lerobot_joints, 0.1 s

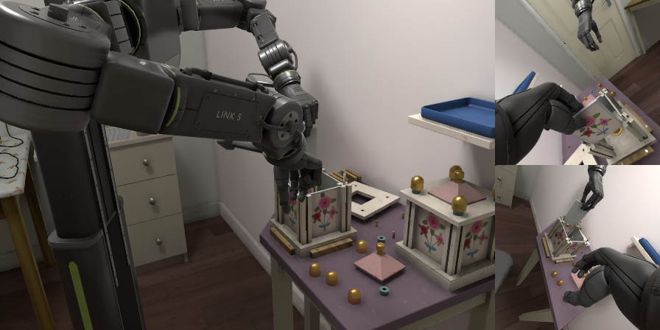R joints 99 81 -124 130 87 -34 -21, 367 -219 220, 0 0 -100, 43 90 0, 33, tips 13 16 105, 20 62 105, 5 62 105, -8 34 56, -17 33 50. L joints 91 56 -116 133 46 -31 37, 394 75 238, 7 -12 -99, -49 86 -14, 1, tips 12 -31 104, 20 -44 105, 5 -45 105, -8 -35 50, -18 -34 46. Torso joints 849. Base. Camera 352 -877 555, -8 92 -37, 100 6 -6
{"right_j1.pos": 98.5, "right_j2.pos": 80.6, "right_j3.pos": -123.6, "right_j4.pos": 130.4, "right_j5.pos": 87.3, "right_j6.pos": -34.2, "right_j7.pos": -21.2, "right_grip.pos": 41, "right_thumb_x.pos": 12.6, "right_thumb_y.pos": 16.3, "right_thumb_z.pos": 104.6, "right_index_x.pos": 20.0, "right_index_y.pos": 61.8, "right_index_z.pos": 105.5, "right_middle_x.pos": 5.3, "right_middle_y.pos": 61.6, "right_middle_z.pos": 104.9, "right_ring_x.pos": -8.0, "right_ring_y.pos": 34.1, "right_ring_z.pos": 55.8, "right_little_x.pos": -17.5, "right_little_y.pos": 33.2, "right_little_z.pos": 50.1, "left_j1.pos": 91.4, "left_j2.pos": 55.7, "left_j3.pos": -115.8, "left_j4.pos": 132.6, "left_j5.pos": 46.1, "left_j6.pos": -31.3, "left_j7.pos": 37.4, "left_grip.pos": 1, "left_thumb_x.pos": 12.1, "left_thumb_y.pos": -31.1, "left_thumb_z.pos": 104.3, "left_index_x.pos": 19.7, "left_index_y.pos": -44.2, "left_index_z.pos": 105.0, "left_middle_x.pos": 4.9, "left_middle_y.pos": -45.3, "left_middle_z.pos": 105.2, "left_ring_x.pos": -8.4, "left_ring_y.pos": -34.8, "left_ring_z.pos": 50.2, "left_little_x.pos": -18.1, "left_little_y.pos": -33.8, "left_little_z.pos": 45.5, "t1.pos": 848.7, "forward.pos": 0.0, "left.pos": 0.0, "turn_left.pos": 0.0}

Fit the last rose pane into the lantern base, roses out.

{"right_j1.pos": 98.5, "right_j2.pos": 80.5, "right_j3.pos": -123.6, "right_j4.pos": 130.4, "right_j5.pos": 87.3, "right_j6.pos": -34.2, "right_j7.pos": -21.2, "right_grip.pos": 40, "right_thumb_x.pos": 12.6, "right_thumb_y.pos": 16.4, "right_thumb_z.pos": 104.6, "right_index_x.pos": 20.0, "right_index_y.pos": 61.6, "right_index_z.pos": 105.4, "right_middle_x.pos": 5.3, "right_middle_y.pos": 61.5, "right_middle_z.pos": 104.9, "right_ring_x.pos": -8.0, "right_ring_y.pos": 34.1, "right_ring_z.pos": 55.8, "right_little_x.pos": -17.3, "right_little_y.pos": 33.2, "right_little_z.pos": 50.2, "left_j1.pos": 88.2, "left_j2.pos": 55.3, "left_j3.pos": -115.5, "left_j4.pos": 131.4, "left_j5.pos": 42.8, "left_j6.pos": -30.7, "left_j7.pos": 38.3, "left_grip.pos": 0, "left_thumb_x.pos": 12.7, "left_thumb_y.pos": -35.8, "left_thumb_z.pos": 103.0, "left_index_x.pos": 18.9, "left_index_y.pos": -42.2, "left_index_z.pos": 104.3, "left_middle_x.pos": 4.8, "left_middle_y.pos": -43.6, "left_middle_z.pos": 104.4, "left_ring_x.pos": -8.4, "left_ring_y.pos": -34.9, "left_ring_z.pos": 49.9, "left_little_x.pos": -17.8, "left_little_y.pos": -33.8, "left_little_z.pos": 45.5, "t1.pos": 848.7, "forward.pos": 0.1, "left.pos": 0.1, "turn_left.pos": 0.0}
